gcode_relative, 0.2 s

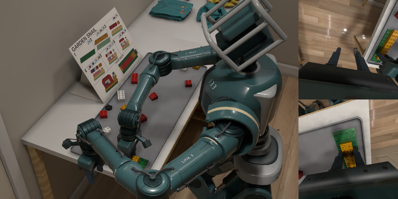R 396 127 32, 0 0 -100, 18 98 0, 31. L 460 316 140, 0 1 -100, -18 -98 -1, 46. Base. Camera 73 1073 1188, 19 -73 -65, -97 -25 -1

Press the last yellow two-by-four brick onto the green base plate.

T1 G91 G1 X0.6 Y1.0 Z2.0 A0.1 B-0.4 C0.0 S41.5
